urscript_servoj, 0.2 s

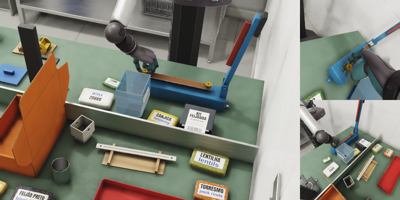R joints 48 70 34 54 -2 85 -126, 552 -226 924, -1 2 -100, -16 99 2, 20, tips 15 28 124, 24 63 125, 6 64 125, -10 43 56, -22 42 51. Torso joints 742. Base. Camera 1843 -239 2055, -70 2 -71, -1 100 4
servoj([0.8297, 1.2217, 0.5949, 0.9343, -0.0322, 1.4920, -2.1939])
rq_move(201)
set_thumb([0.015, 0.028, 0.124])
set_index([0.024, 0.063, 0.125])
set_middle([0.006, 0.064, 0.125])
set_ring([-0.010, 0.043, 0.056])
set_little([-0.022, 0.042, 0.051])
set_torso([0.742])
set_base([0.000, 0.000, 0.0000])

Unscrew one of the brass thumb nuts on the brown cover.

servoj([0.8677, 1.1906, 0.5936, 1.0054, 0.0170, 1.3951, -2.1089])
rq_move(189)
set_thumb([0.015, 0.025, 0.124])
set_index([0.024, 0.066, 0.125])
set_middle([0.006, 0.068, 0.125])
set_little([-0.021, 0.041, 0.051])
